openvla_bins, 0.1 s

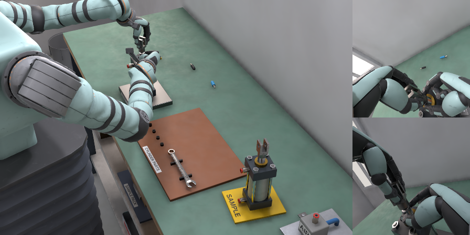R -116 -215 1692, -52 -24 82, 83 -36 42, 6, tips 13 27 104, 14 53 105, 5 38 53. L -116 -252 1666, 3 79 62, -57 52 -63, 19, tips 14 -22 105, 18 -53 105, 3 -54 105. Base. Camera 1066, -3 -78 -62

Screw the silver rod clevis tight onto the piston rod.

127 128 128 128 128 128 0 128 128 128 128 128 128 128 128 128 128 128 128 130 161 153 13 128 128 128 128 128 128 128 128 128 128 128 128
